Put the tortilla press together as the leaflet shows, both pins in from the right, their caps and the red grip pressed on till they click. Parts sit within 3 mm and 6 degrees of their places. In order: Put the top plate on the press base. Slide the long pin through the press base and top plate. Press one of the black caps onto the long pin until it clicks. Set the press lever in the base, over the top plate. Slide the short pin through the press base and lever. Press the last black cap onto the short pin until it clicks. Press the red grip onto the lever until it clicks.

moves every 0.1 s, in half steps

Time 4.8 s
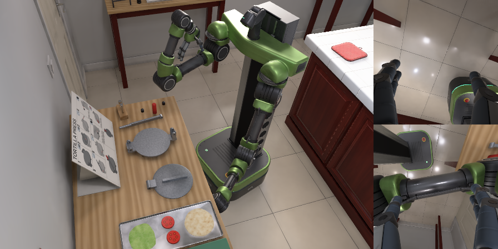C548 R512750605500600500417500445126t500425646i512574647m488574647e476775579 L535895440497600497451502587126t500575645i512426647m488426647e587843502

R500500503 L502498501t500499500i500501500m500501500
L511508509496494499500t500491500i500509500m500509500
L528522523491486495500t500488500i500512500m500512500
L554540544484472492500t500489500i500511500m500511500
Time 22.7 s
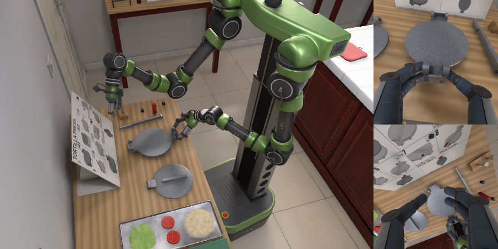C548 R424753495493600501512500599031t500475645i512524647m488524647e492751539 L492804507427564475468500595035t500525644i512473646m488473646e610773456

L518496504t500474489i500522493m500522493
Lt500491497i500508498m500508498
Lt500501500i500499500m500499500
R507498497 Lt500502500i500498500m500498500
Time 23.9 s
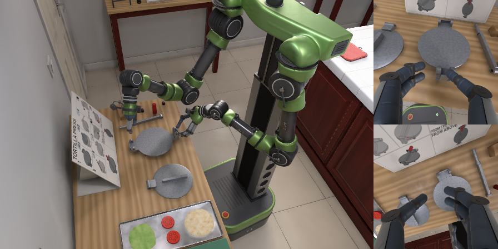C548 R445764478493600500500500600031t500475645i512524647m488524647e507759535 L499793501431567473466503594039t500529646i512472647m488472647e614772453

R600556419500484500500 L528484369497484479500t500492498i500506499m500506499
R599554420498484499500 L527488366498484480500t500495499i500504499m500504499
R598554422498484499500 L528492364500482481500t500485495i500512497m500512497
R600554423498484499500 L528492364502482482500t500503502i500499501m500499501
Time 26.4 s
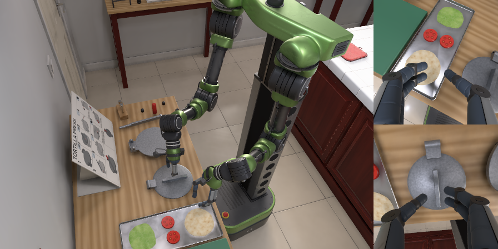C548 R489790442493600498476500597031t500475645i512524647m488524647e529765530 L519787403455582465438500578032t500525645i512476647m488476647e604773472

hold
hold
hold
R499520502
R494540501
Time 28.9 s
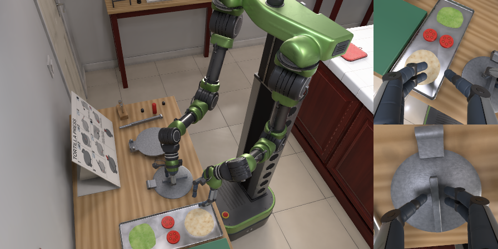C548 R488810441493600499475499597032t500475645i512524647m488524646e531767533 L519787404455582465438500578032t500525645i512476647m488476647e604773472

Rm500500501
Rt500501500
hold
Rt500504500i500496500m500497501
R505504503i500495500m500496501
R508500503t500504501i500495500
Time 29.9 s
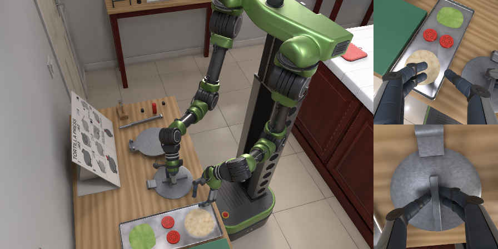C548 R488810441493600499475499597017t500483645i512515647m488518646e531767533 L519787404455582465438500578032t500525645i512476647m488476647e604773472

Rt500505500i500495500m500495500
Rt500503500i500495500m500495500 L501498503
Rt500500499i500500499m500495500
Rt500507497i500493497m500496498
Rt500521490i500483493m500486494
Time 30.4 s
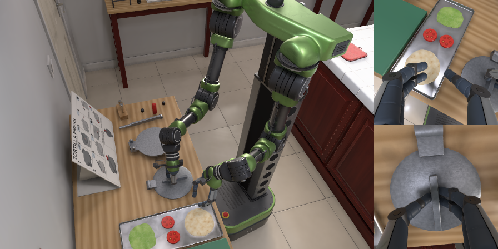C548 R488810441493600499475499597011t500485645i512513647m488513646e531767533 L519787404455582465438500578032t500525645i512476647m488476647e604773472

Rt500533480i500474487m500477488
Rt500535477i500471484m500474486
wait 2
R501490503
R501480503
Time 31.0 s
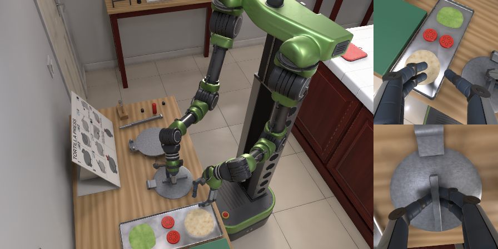C548 R488810441493600499475499597007t500487644i512512646m488512645e531767533 L519787404455582465438500578032t500525645i512476647m488476647e604773472

R501460503
R500438504497500501500
R492420521
R484406542
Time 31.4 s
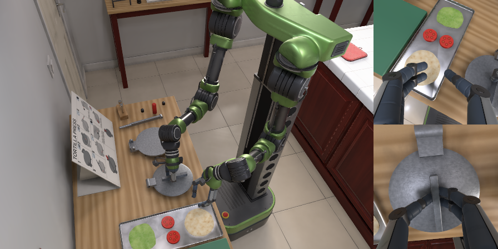C548 R488804442493600499475499597007t500488644i512512647m488512646e531767533 L518787403455582465438500578032t500525645i512476647m488476647e604773472

R473418570499498502500
R464430588
R456448600500496500500
R454454604
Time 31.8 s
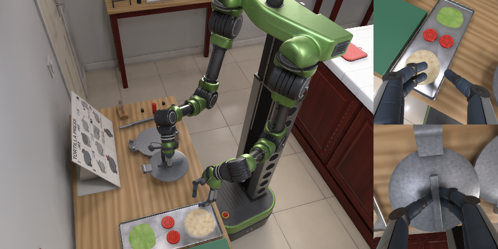C548 R482793455493600498474500597007t500488644i512512647m488512646e530769538 L518787404455582465438500578032t500525645i512476647m488476647e604773473

R456460605500496500500
R456466605
R458476606502496501500
R455482606
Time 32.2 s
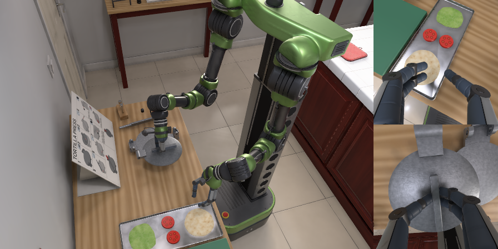C548 R474789473493600498472500596007t500488644i512512647m488512646e530770545 L518787404455582465438500578032t500525645i512476647m488476647e604773473

R455490606
R456494605500498500500
R460506598
R466514585502496501500
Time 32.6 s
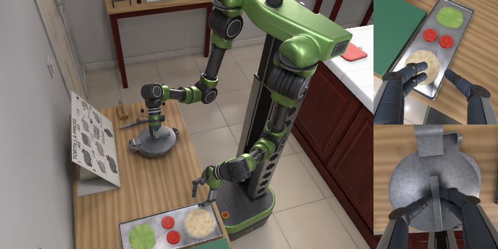C548 R467790489493600498471500596007t500488644i512512647m488512646e531771551 L518787404455582465438500578032t500525645i512476647m488476647e604773472

R477528559
R489534533
R498524511
hold
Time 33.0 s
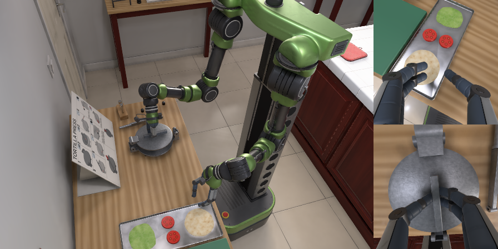C548 R463797498493600499469499595007t500488644i512512647m488512646e532772554 L518787404455582465438500578032t500525645i512476647m488476647e604773472

hold
hold
hold
hold
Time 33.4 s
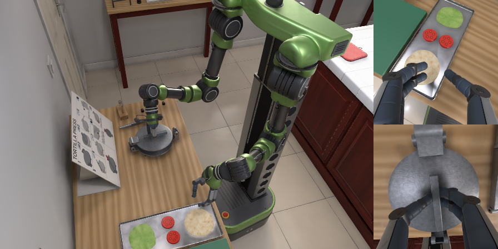C548 R463798498493600499469499595007t500488644i512512647m488512646e533772554 L518787404455582465438500578032t500525645i512476647m488476647e604773473

hold
hold
R504486500
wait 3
R503488499496500500500
R503490499492502497500
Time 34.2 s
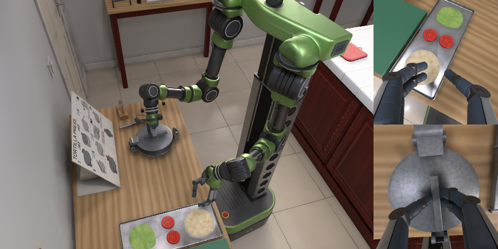C548 R463797498493600498469499595007t500488644i512512647m488512646e533772554 L518787404455582465438500578032t500525645i512476647m488476647e604773473

R503490499488502497500
R503490499489502498500
R502494501
R502498501496500500500
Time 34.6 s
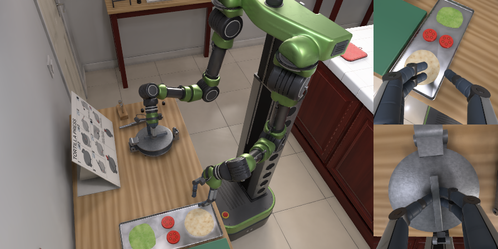C548 R463798498495600493470505595007t500488644i512512647m488512646e534772555 L518787404455582465438500578032t500525645i512476647m488476647e604773473

R501498506
R500496507
R500492507503500502500
R502494504508500503500
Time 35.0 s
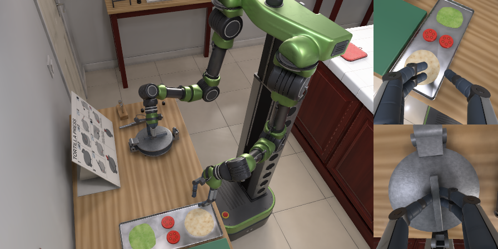C548 R463800498495600492470506595007t500488644i512512647m488512646e534772556 L518787404455582465438500578032t500525645i512476647m488476647e604773473

R504494498513500506500
R505498496516500505500
R504500493516500505500
R506504494516500505500
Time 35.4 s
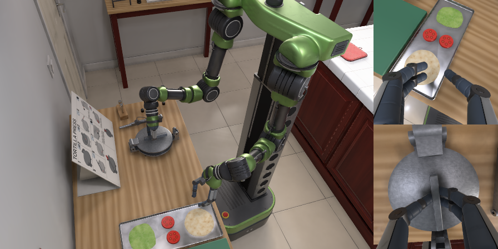C548 R463801498492600501470497595007t500488644i512512647m488513646e534772555 L518787404455582465438500578032t500525645i512476647m488476647e604773473

R506506494
R505506496
hold
R504494500
